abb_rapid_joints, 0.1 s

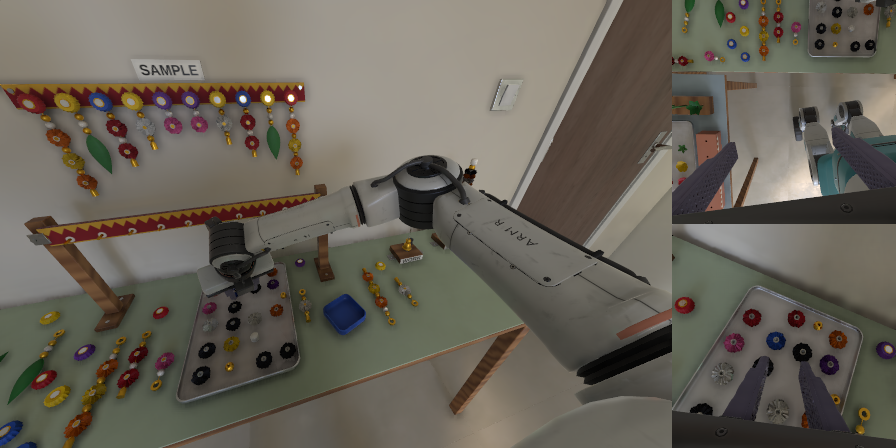R joints 96 10 -108 85 -112 63 -105, 591 8 68, 49 7 -87, 14 -99 0, 41. L joints 1 129 44 116 -35 103 -132, 260 267 378, 0 0 -100, 0 -100 0, 128. Torso joints 303. Head -26 33. Camera 150 -38 512, 75 -36 -55, -43 -90 0
T_ROB_R: MoveAbsJ [96.3,10.4,-108.3,84.6,-111.8,63.0,-104.7], vmax, fine, tool0;
T_ROB_R: g_MoveTo 41.3;
T_ROB_L: MoveAbsJ [1.1,128.5,43.8,115.8,-34.5,103.3,-131.5], vmax, fine, tool0;
T_ROB_L: g_MoveTo 128.0;
Set_torso [303.1];
Set_head [-25.5,33.4];

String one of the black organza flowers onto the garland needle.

T_ROB_R: MoveAbsJ [94.4,5.9,-108.2,79.5,-112.1,61.8,-106.3], vmax, fine, tool0;
T_ROB_L: MoveAbsJ [1.1,128.6,43.9,115.8,-34.4,103.2,-131.5], vmax, fine, tool0;
Set_head [-25.4,33.4];
